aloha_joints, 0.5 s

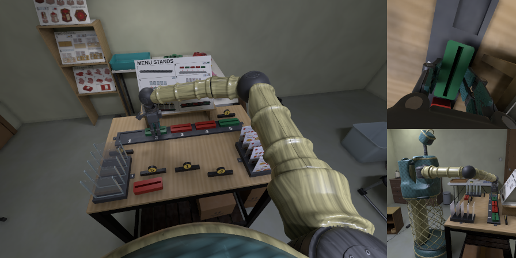R joints 92 24 73 82 92 74 -23, 846 -40 9, 3 -1 -100, 99 -15 3, 49. Torso joints 686. Base. Head -19 44. Camera 128 -27 672, 68 -23 -69, -32 -95 0
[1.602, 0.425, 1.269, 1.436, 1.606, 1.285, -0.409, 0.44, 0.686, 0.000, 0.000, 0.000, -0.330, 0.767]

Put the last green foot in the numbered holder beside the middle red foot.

[1.593, 0.425, 1.279, 1.415, 1.637, 1.296, -0.436, 0.32, 0.686, 0.000, 0.000, 0.000, -0.330, 0.767]
